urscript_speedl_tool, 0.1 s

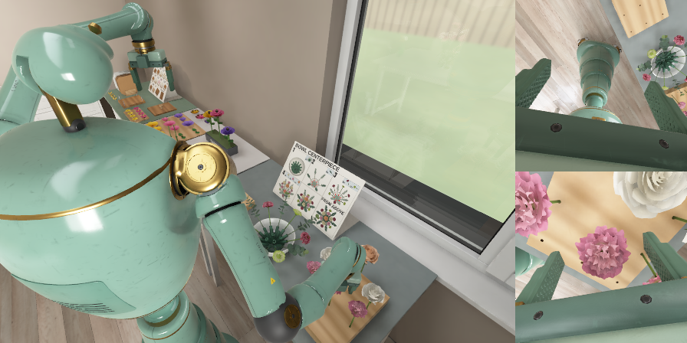R 215 824 454, -2 99 11, 99 3 -14, 93. L -373 322 929, 0 100 0, 99 0 -11, 110. Base. Camera 1816, -2 61 79, 100 3 0

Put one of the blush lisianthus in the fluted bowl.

speedl(in_tool([0.007, 0.007, 0.001, 0.00, 0.00, 0.00]), a=5) # right
rq_move(132) # right
speedl(in_tool([0.000, 0.000, 0.000, 0.00, 0.00, 0.00]), a=5) # left
rq_move(0) # left
set_base([0.000, 0.000, 0.00])
